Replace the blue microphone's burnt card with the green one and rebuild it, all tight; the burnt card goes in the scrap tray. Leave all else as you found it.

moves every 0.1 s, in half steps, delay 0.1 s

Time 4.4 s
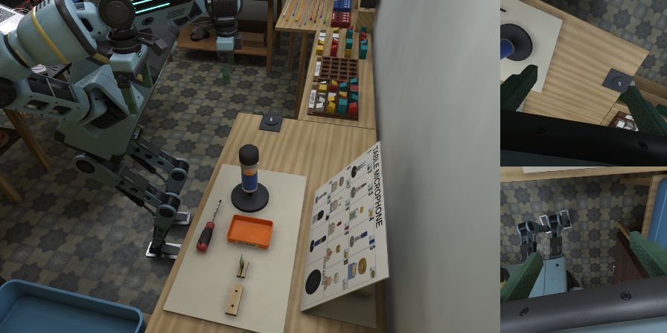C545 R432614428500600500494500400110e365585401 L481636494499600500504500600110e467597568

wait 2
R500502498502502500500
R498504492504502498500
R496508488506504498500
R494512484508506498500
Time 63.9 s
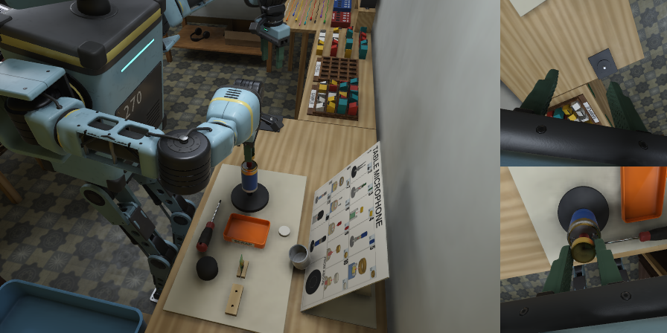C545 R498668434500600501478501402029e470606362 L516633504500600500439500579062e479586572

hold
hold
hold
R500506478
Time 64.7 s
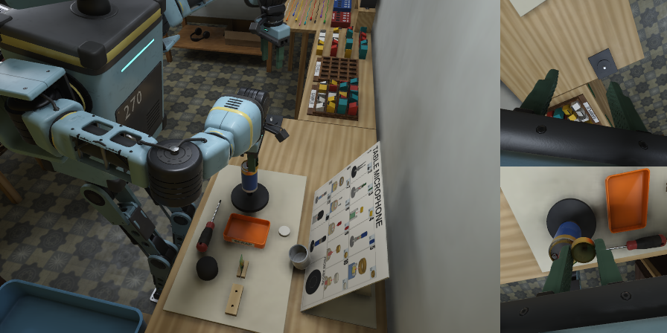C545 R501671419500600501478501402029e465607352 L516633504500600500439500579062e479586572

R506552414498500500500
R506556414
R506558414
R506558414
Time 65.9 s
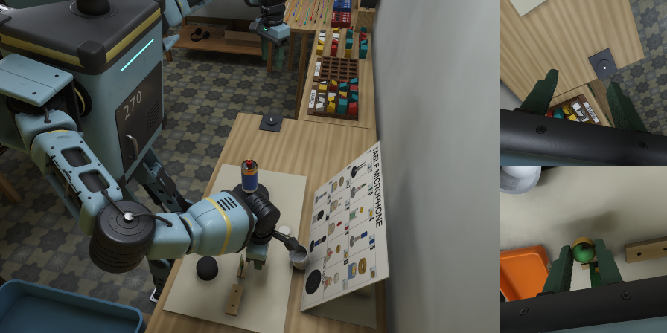C545 R506709364500600500478500402029e445621330 L516633504500600500439500579062e479586572

R502538476
R500526492500498500500
R500516498
R500508500500500500500
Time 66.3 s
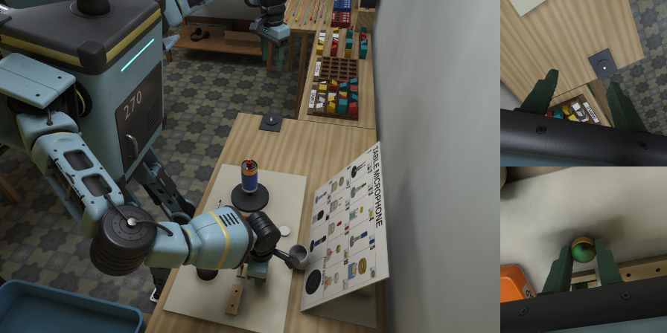C545 R507714360500600500479500402029e445624331 L516633504500600500439500579062e479586572

hold
hold
R500502500500500500514
hold
hold
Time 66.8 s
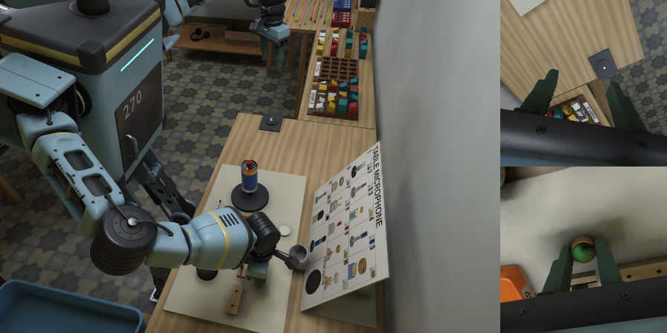C545 R507715360500600500478500402030e445624331 L516633504500600500439500579062e479586572

hold
R500496502
R500476502
R504454502500500500537
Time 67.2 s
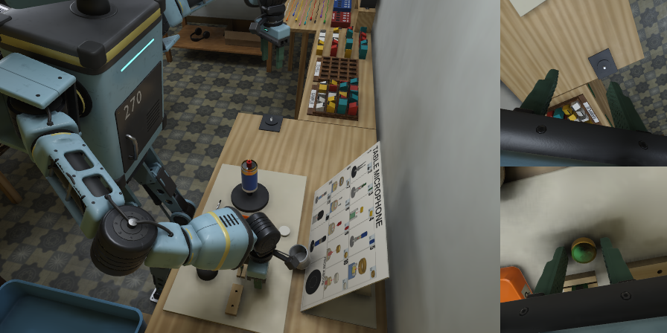C545 R506714361500600500479500402043e445623331 L516633504500600500439500579062e479586572

R520442510502500494500
R538442520506500484500
R562452534508500474500
R580464544508500468500
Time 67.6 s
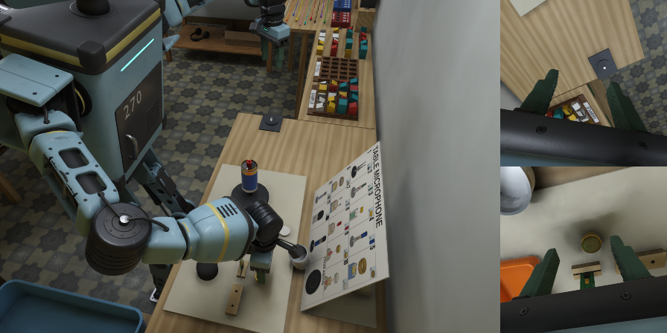C545 R511703363506600502479503402073e445619329 L516633504500600500439500579062e479586572

R572480540508500472500
R550492528506500480500
R526500514504500488500
R508500504
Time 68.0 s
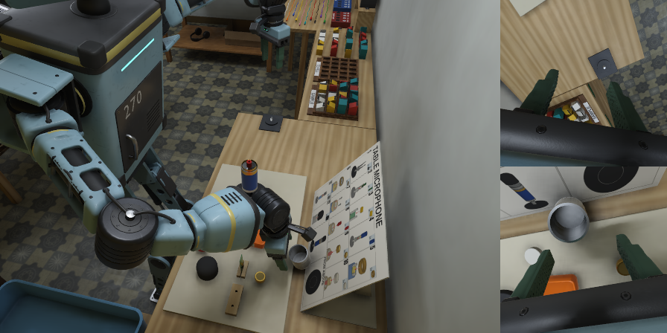C545 R525698371526596507480512403080e448619332 L516633504500600500439500579062e479586572

hold
hold
R520512502504500500494
R536524506508498500500
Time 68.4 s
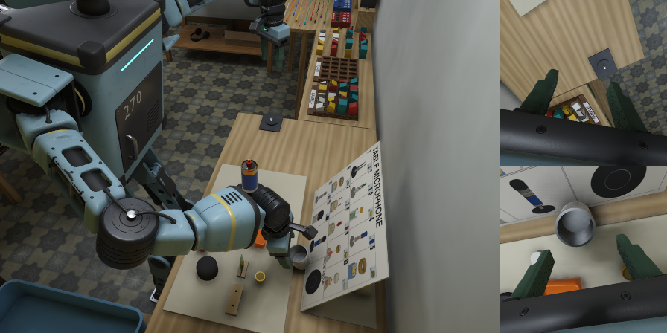C545 R526698371528596508480514403080e448620332 L516633504500600500439500579062e479586572

R536536508
R526538504502500500500
R516532502
R508520502
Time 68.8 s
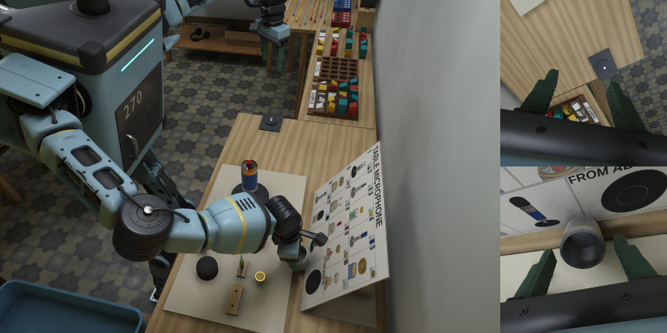C545 R534706373527595512481517403074e453625340 L516633504500600500439500579062e479586572

R504510502
hold
hold
R498500500500500500494
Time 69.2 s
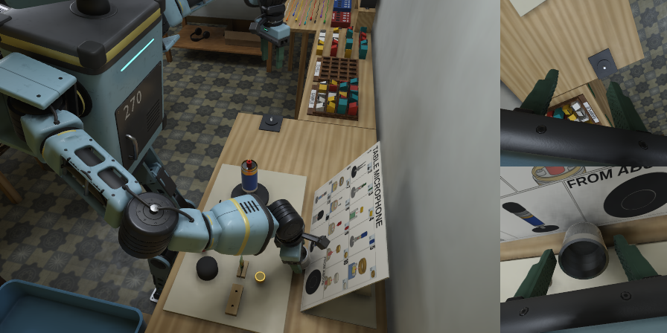C545 R535708373527595512481517403074e453626341 L516633504500600500439500579062e479586572

hold
R500500500500500500494
hold
R500500500500500500494
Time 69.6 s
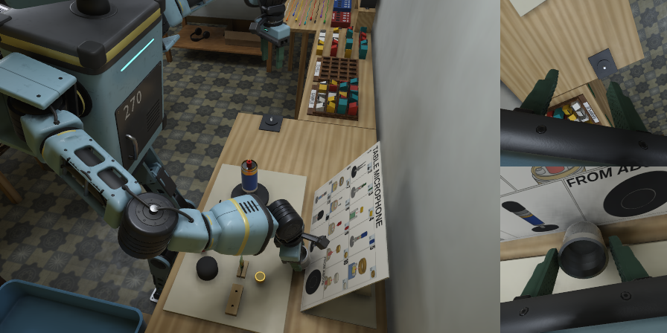C545 R535708373527595512481517403062e453626341 L516633504500600500439500579062e479586572

hold
R500500500500500500494
hold
R500500500500500500494
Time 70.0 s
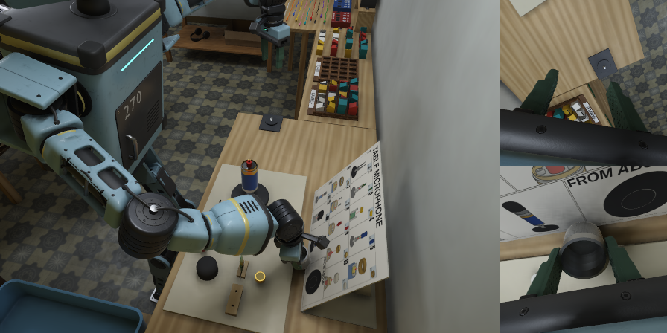C545 R535708373527595512481517403053e453626341 L516633504500600500439500579062e479586572

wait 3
R494480498 L500500500500500500518
R488456494
R484438492
R480430498504500502500 L498502496498498502500
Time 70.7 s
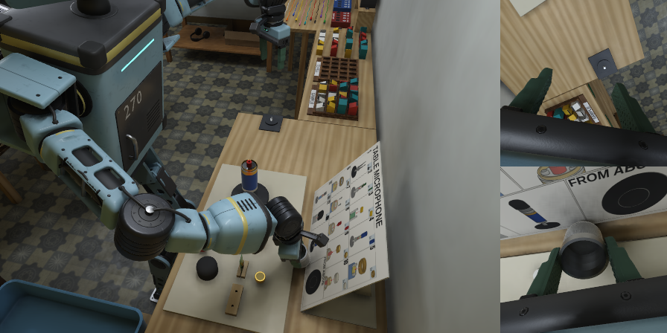C545 R533703372528595512481517403053e452624338 L516633504500600500439500579080e479586572

R476428520518502504500 L496506472486488516500
R474430546534504506500 L494508444470478530500
R472432570550504508500 L492510422460472540500
R470430586562504510500e474506478 L490510412454468544500
